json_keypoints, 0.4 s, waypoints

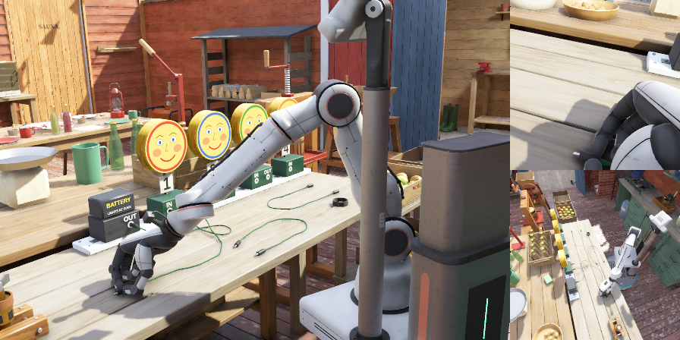R 347 596 -3, -15 44 -88, 95 31 -1, 0, tips 25 50 153, 27 77 156, 9 61 100, -14 57 89, -30 57 80. Base. Camera -825 866 609, 84 -47 -26, -50 -87 -3
{"arm": {"points": [365.6, 543.2, 102.9, 337.7, 593.3, -3.0, 356.8, 599.4, -3.2], "thumb": [25.2, 50.3, 153.5], "index": [26.9, 77.3, 155.5], "middle": [8.8, 61.2, 99.6], "ring": [-13.9, 57.0, 88.9], "little": [-30.0, 56.5, 80.3]}, "base": [0.0, 0.0, 0.000]}

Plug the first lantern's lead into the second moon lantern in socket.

{"arm": {"points": [372.0, 533.3, 125.2, 344.8, 583.5, 19.2, 364.0, 589.3, 19.0], "thumb": [25.4, 57.6, 150.8], "index": [28.1, 70.6, 152.3], "middle": [9.0, 61.3, 92.3], "ring": [-13.8, 58.3, 82.3], "little": [-29.8, 58.0, 75.9]}, "base": [0.2, 0.0, 0.000]}
